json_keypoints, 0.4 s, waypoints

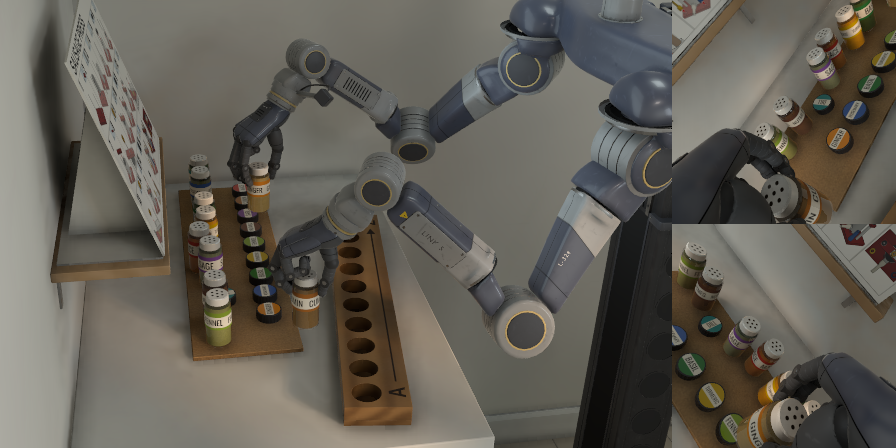R 585 -244 1017, 1 -1 -100, 92 39 0, 34, tips 15 22 124, 23 71 125, 6 71 125, -10 41 57, -22 40 52. L 552 116 992, 0 0 -100, -88 47 0, 35, tips 15 -22 124, 24 -72 125, 6 -71 125, -10 -41 58, -21 -40 52. Base. Camera 759 1364 1772, -18 -87 -47, -98 18 3
{"right": {"points": [584.4, -243.1, 1136.6, 560.0, -254.3, 1016.6, 610.1, -233.2, 1016.7], "thumb": [15.3, 21.9, 124.2], "index": [23.4, 71.3, 125.3], "middle": [5.6, 71.4, 125.1], "ring": [-9.7, 40.5, 57.2], "little": [-21.5, 40.5, 51.9]}, "left": {"points": [551.6, 116.3, 1111.8, 527.9, 129.3, 991.8, 576.1, 103.4, 991.9], "thumb": [15.2, -21.7, 124.0], "index": [23.6, -71.6, 125.1], "middle": [5.6, -71.2, 125.0], "ring": [-9.5, -40.7, 57.5], "little": [-21.3, -40.3, 52.1]}, "base": [0.0, 0.0, 0.000]}

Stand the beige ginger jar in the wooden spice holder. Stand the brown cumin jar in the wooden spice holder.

{"right": {"points": [537.9, -150.7, 1133.0, 519.1, -157.9, 1013.1, 556.4, -144.0, 1013.0], "thumb": [19.2, 61.6, 108.2], "index": [21.2, 50.7, 119.2], "middle": [5.3, 51.2, 117.6], "ring": [-10.2, 42.4, 55.9], "little": [-21.5, 41.5, 51.0]}, "left": {"points": [522.5, 156.4, 1116.6, 505.3, 166.6, 996.7, 539.5, 145.9, 996.6], "thumb": [19.0, -60.3, 108.9], "index": [21.2, -50.8, 119.2], "middle": [5.4, -51.8, 117.8], "ring": [-10.5, -41.5, 56.7], "little": [-21.4, -41.5, 50.9]}}
